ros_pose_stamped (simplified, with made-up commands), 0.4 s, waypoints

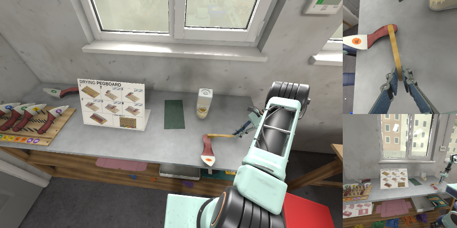R 497 -203 42, -20 55 -81, 98 4 -21, 13. Base. Head 6 49. Camera -2 142 763, 66 7 -75, 10 -99 0
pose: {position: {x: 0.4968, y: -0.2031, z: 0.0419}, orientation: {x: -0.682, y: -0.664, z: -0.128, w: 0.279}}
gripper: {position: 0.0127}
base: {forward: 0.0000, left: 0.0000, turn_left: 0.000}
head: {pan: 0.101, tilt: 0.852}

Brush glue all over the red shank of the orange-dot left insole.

pose: {position: {x: 0.4963, y: -0.1837, z: 0.0425}, orientation: {x: -0.682, y: -0.666, z: -0.124, w: 0.274}}
gripper: {position: 0.0091}
base: {forward: 0.0000, left: 0.0001, turn_left: 0.000}
head: {pan: 0.098, tilt: 0.850}
